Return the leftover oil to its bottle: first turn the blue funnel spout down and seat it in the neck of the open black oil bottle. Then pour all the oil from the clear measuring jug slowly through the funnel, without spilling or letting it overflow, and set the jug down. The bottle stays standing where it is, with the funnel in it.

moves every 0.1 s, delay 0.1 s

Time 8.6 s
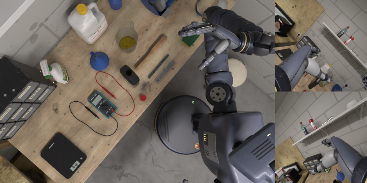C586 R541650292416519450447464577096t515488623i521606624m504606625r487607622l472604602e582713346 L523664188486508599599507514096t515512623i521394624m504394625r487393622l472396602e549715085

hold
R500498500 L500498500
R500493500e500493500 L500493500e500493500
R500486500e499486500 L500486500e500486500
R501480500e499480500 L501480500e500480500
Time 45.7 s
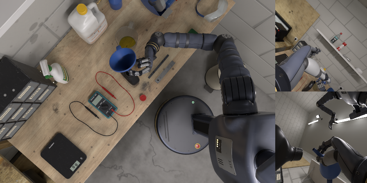C586 R493725291410479462544456422014t515531625i524559625m506560625r490542557l478541552e603737323 L523627188486508599599507514096t515512623i521394624m504394625r487393622l472396602e549679085

R500507500515509509500
R500507500515509508500
R500506499514509508500
R500504499511507506500
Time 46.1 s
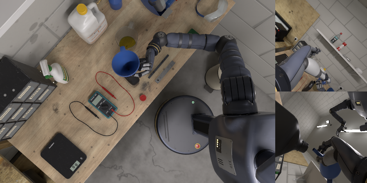C586 R493729291408475469535483408014t515531625i524559625m506560625r490542557l478541552e606737322 L523627188486508599599507514096t515512623i521394624m504394625r487393622l472396602e549679085

R500502500508505504500
hold
hold
hold
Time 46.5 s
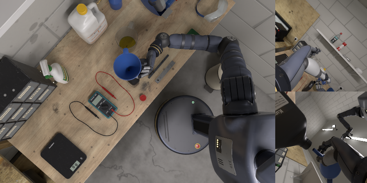C586 R493730291408472473529497404014t515531625i524559625m506560625r490542557l478541552e608737321 L523627188486508599599507514096t515512623i521394624m504394625r487393622l472396602e549679085

R499503500500500502500t501508498
R499507500501500503500
R499512500501500503500
R498515501501500503500
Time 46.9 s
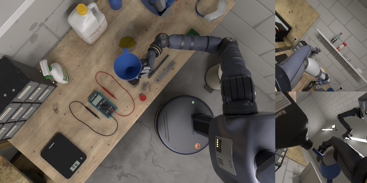C586 R492731291408470473529498404013t515531624i524559625m506560625r490542557l478541552e607738320 L523627188486508599599507514096t515512623i521394624m504394625r487393622l472396602e549679085

R499516501501500502500
R500514500
R500510500
R500507500t501506498i499497499m500498499
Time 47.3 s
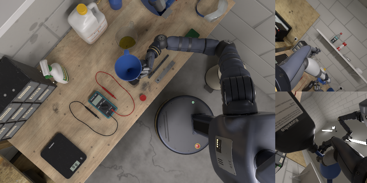C586 R492737291409468473529500404013t515531624i524559625m506560625r490542557l478541552e606741318 L523627188486508599599507514096t515512623i521394624m504394625r487393622l472396602e549679085

R500504500t500502500i500499500m500499500
Rt500499500i500501500m500501500
Rt500498500i500502500m500502500
Rt500497500i500503500m500504500
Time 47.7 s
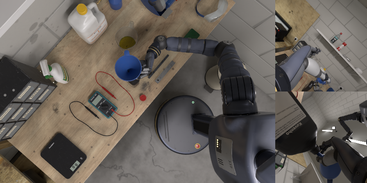C586 R492739291409468473529500404015t515530625i524560626m506560626r490542557l478541552e606742317 L523627188486508599599507514096t515512623i521394624m504394625r487393622l472396602e549679085

Rt500496500i500505500m500504500
Rt500489500i500513500m500512500r500500503l500499502
Rt500482500i500518500m500519500r500500504l501498503
Rt500482500i500519500m500518500r500499504l501499505
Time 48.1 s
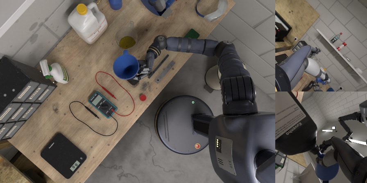C586 R492739291409468473529500404027t515524625i524567626m506567626r490542558l478541553e606742317 L523627188486508599599507514096t515512623i521394624m504394625r487393622l472396602e549679085

Rr500500503
Rt500496500r500500502l500500503
Rr500500502
Rt500501500m500501500l500500502
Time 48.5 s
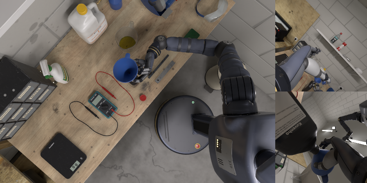C586 R492739291409468473529500404063t515507625i524585626m506585626r490542563l479539558e606742317 L523627188486508599599507514096t515512623i521394624m504394625r487393622l472396602e549679085

Rr500500501
Rr500498502
Rt500505500i499498500m500497500r500499501l501500499
Rt500507500i499497500r500500497l501500497
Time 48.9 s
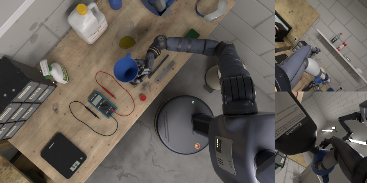C586 R492739291409468473529500404063t515508625i524585626m506585626r490541565l478539560e606742317 L523627188486508599599507514096t515512623i521394624m504394625r487393622l472396602e549679085

R501500500t500498500i500501500m500500499r500500501l501500500
R507500502i500503500m500502500l500500501
R515500504t499494500i500504500m500504500r500500502
R523500507r500500501
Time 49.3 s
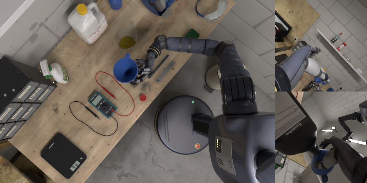C586 R493739292409468473529500404062t515509625i524585626m506585625r490540565l479539559e607741317 L523627188486508599599507514096t515512623i521394624m504394625r487393622l472396602e549679085

R530500509i500502500m500502500
R538500511
R541500513m500501500
R528500510498502498500
